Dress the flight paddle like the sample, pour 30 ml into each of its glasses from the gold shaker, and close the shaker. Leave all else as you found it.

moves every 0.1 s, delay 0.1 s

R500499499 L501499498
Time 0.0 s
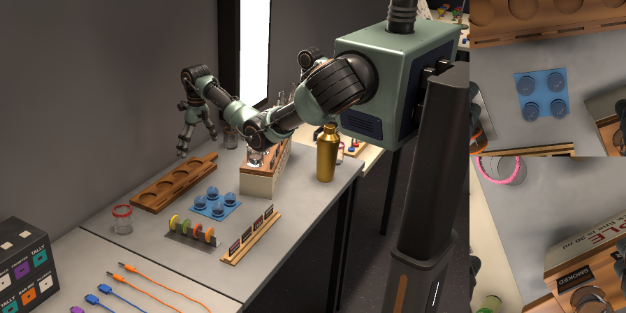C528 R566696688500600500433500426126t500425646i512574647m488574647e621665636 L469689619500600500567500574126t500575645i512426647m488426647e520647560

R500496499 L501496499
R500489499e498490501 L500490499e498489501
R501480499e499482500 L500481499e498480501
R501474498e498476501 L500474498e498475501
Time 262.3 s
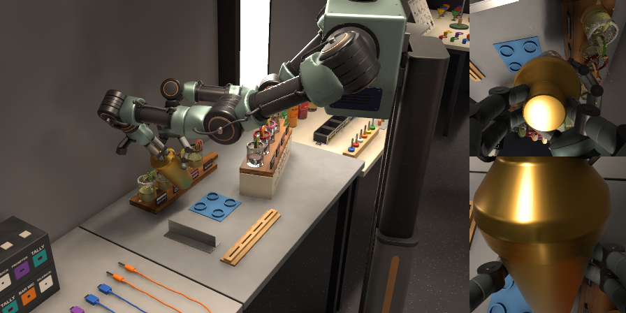C528 R450695595498585447406517530063t500459645i512540647m488539646e530641615 L441675581534581548428490569029t500523644i512476647m488476647e496623525

R503501502 L503499499
R503501502 L502498499
hold
hold
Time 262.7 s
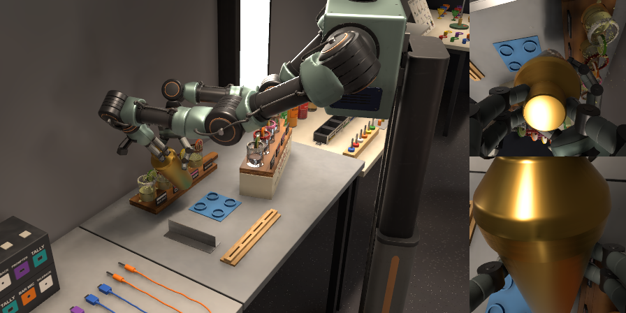C528 R450695595498584446406516530063t500459645i512540647m488539646e531642615 L442675582534581548428489568029t500523644i512476647m488477647e497624525

hold
R501499500 L502497498t500473488i500523492m500523492
R501498500 L502498498t500493498i500506499m500506499
Lt500501500i500499500m500499500
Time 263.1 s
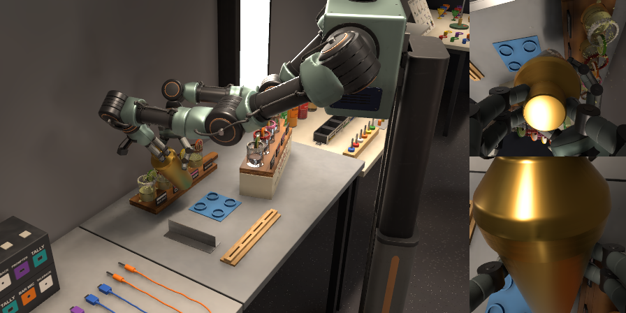C528 R450695595498584446406517530063t500459645i512540647m488539646e530641615 L442675581534581549428489568030t500523644i512476647m488476647e497624525

Lt500502500i500498500m500498500
L502498499t500502500i500497500m500497500
Lt500504500i500495500m500494500
Lt500509500i500492499m500492499
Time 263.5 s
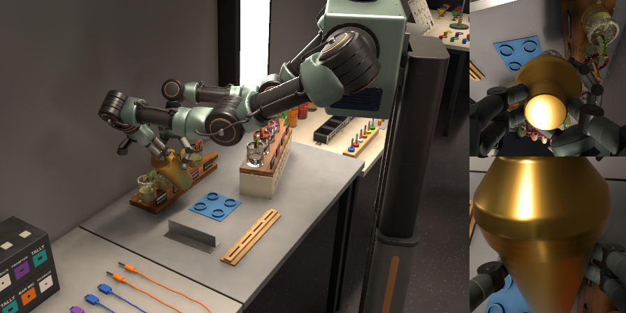C528 R450695596498584446406517530063t500459645i512540647m488539646e530641615 L441675581534581548428489568037t500527645i512473647m488473647e497624525

hold
Lt500505501i500496500
Li500499500
hold
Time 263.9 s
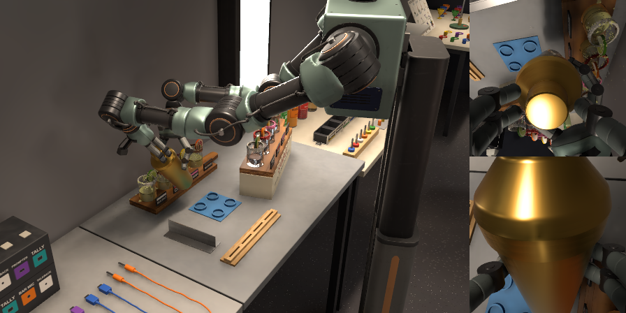C528 R450695596498584446406517530063t500459645i512540647m488539646e530641615 L441675581534581548428489568052t500535645i512466647m488466646e497624525

hold
hold
hold
R502498500
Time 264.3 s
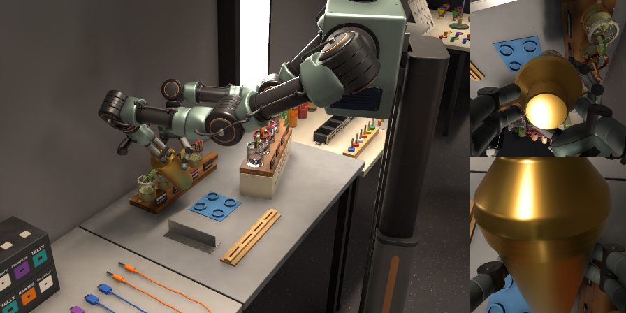C528 R450695596498584446406517530063t500459645i512540647m488539646e530641615 L441675581534581548428489568052t500535646i512466647m488466646e497624525

hold
hold
hold
hold
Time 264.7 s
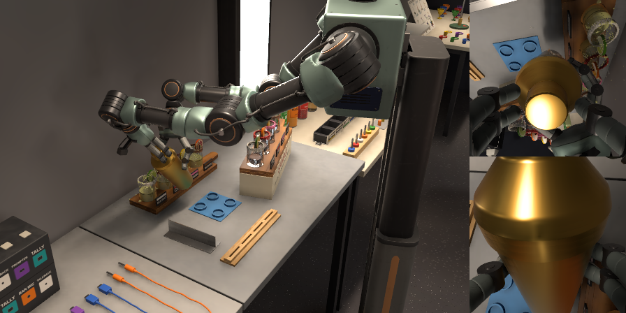C528 R450695596498584446406517530063t500459645i512540647m488539646e530641615 L441675581534581548428489568052t500535646i512466647m488466646e497624525

hold
hold
hold
hold
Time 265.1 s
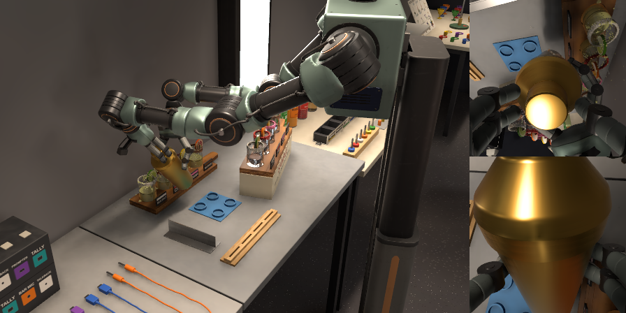C528 R450695596498584446406517530063t500459645i512540647m488539646e530641615 L441675581534581548428489568052t500535646i512466647m488466646e497624525

hold
hold
hold
hold
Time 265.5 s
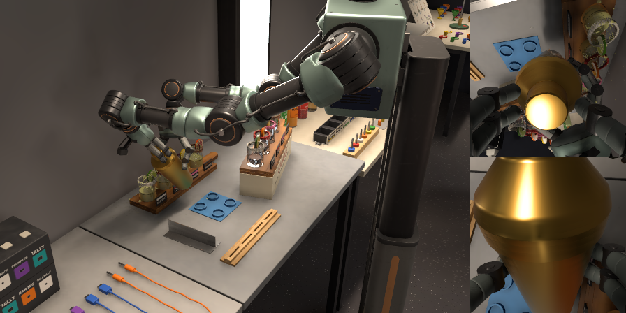C528 R450695596498584446406517530063t500459645i512540647m488539646e530641615 L441675581534581548428489568052t500535646i512466647m488466646e497624525

hold
hold
R513497498498500500500 L500492495
R525496497496500500500 L497486492
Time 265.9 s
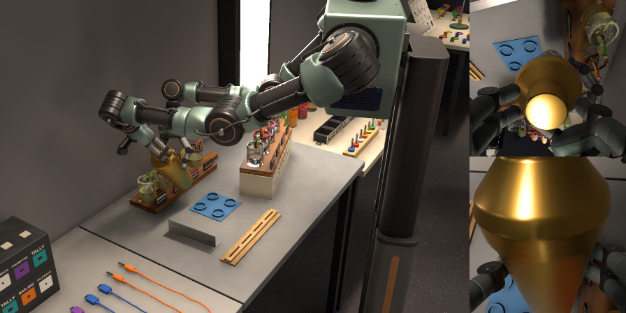C528 R450695596498584446406517530063t500459645i512540647m488539646e532643615 L441675581534581548428489568052t500535646i512466647m488466646e497624525

R538495496494499501500 L496481489
R546494494493499501500 L496479489m500502500
R552495494492499501500 L497480489
R553495495492498501500 L497485490
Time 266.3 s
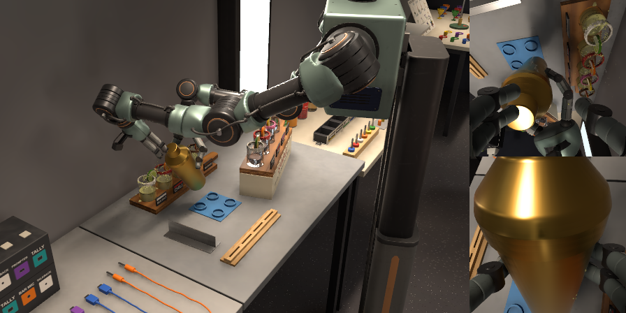C528 R466693594497579439406519528063t500459645i512540647m488539646e549653615 L439668577534581548428489568052t500535646i512466647m488465646e495623523

R553496497492498502500 L498491494
R555497499492498502500 L500496498
R554498500493498502500
R554499502494497502500
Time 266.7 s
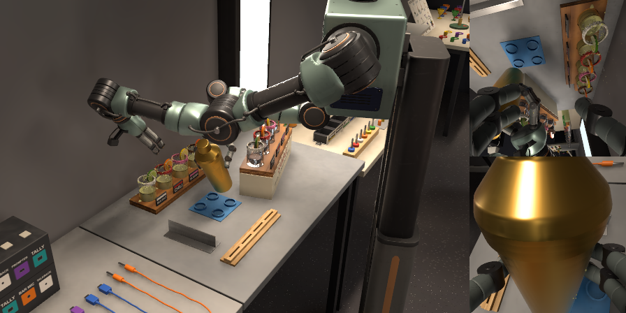C528 R486692592497573432405519524063t500459645i512540647m488539646e566658617 L438665575534581548428489568052t500535646i512466647m488466646e494622522

R553500504494497503500
R554502506494497503500
R553503507495497504500
R554504509495496504500
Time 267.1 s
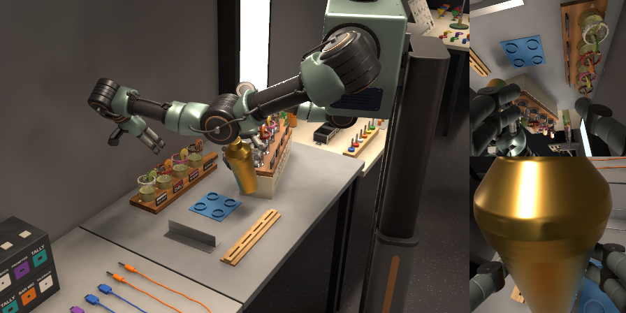C528 R511693594496566425403516518063t500459645i512540647m488539646e595657627 L438665575534581548428489568052t500535646i512466647m488466646e494621522

R552504511496496505500
R552505514496497505500
R550505517496497505500
R550505521495497504500
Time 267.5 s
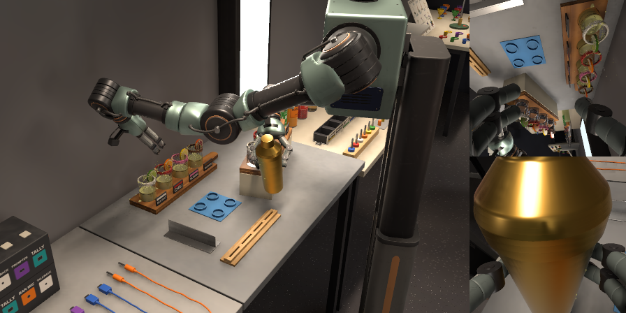C528 R530694599496562422401510513063t500459645i512540647m488539646e612649639 L438665575534581548428489568052t500535646i512466647m488466646e494621522

R548505525495497504500
R545506528496498503500
R541506532496498503500
R539506535495498503500
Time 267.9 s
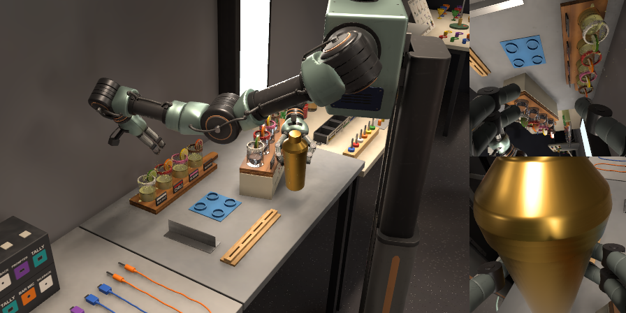C528 R550697609496556418401505509063t500459645i512540647m488539646e624629660 L438665575534581548428489568052t500535646i512466647m488466646e494621522

R536505539495498502500
R533505541495499502500
R531505542496499502500
R530505543496499501500
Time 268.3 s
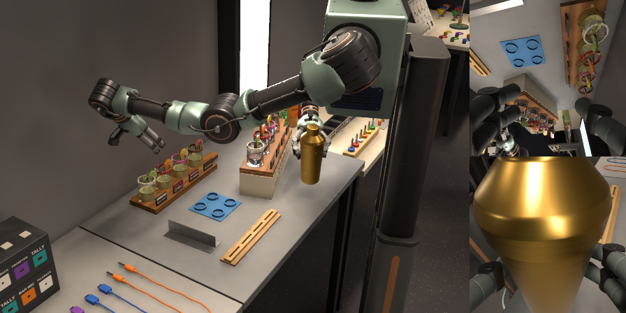C528 R566700628496550413400502506063t500459645i512540647m488539646e623612674 L438665575534581548428489568052t500535646i512466647m488466646e494621522

R529505543495499501500
R528506541495499501500
R525514536496499501500
R519521527498499501500
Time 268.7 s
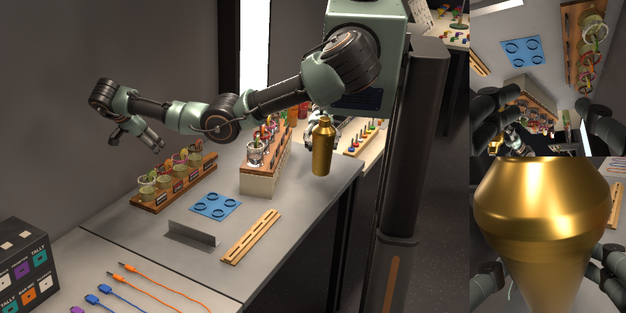C528 R578703646496544410400501505063t500459645i512540647m488539646e621615674 L438665575534581548428489568052t500535646i512466647m488466646e494621522

R511524514499499501500
R504521503
R501516498
R500510497
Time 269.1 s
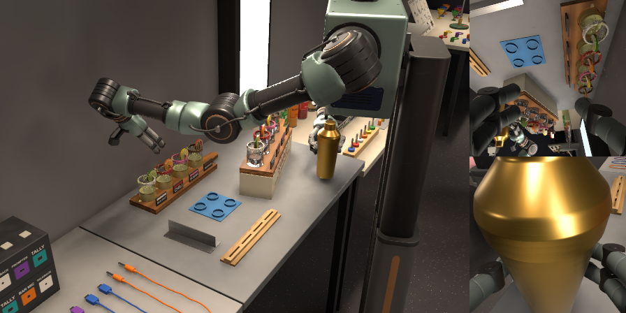C528 R582713652496542409400500505063t500459645i512540647m488539646e618627667 L438665575534581548428489568052t500535646i512466647m488466646e494621522

hold
hold
R501501499500500500500
hold
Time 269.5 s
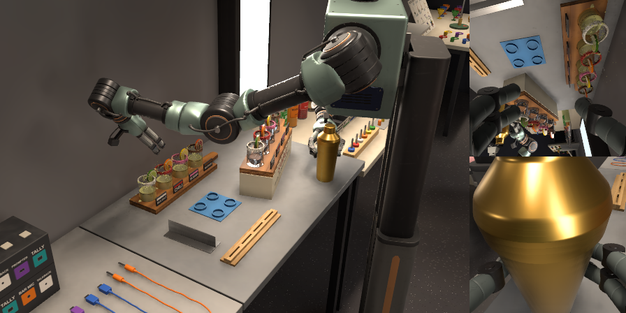C528 R582714652496542409400500504063t500459645i512540647m488539646e617628666 L438665575534581548428489568052t500535646i512466647m488466646e494621522

hold
Rt500541486i500465491m500466491
Rt500519497i500484498m500484498
Rt500499500i500500501m500500501
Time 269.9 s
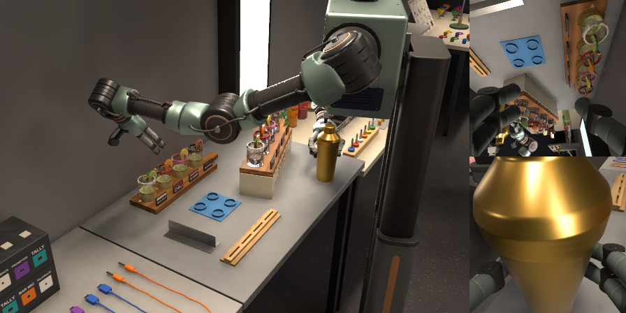C528 R582714652496541409400500504063t500459645i512540647m488539646e617629666 L438665575534581548428489568052t500535646i512466647m488466646e494621522

Rt500498500i500502500m500502500
Rt500498500i500503500m500503500
R501501498t500497500i500503500m500503500
Rt500491500i500509500m500509500
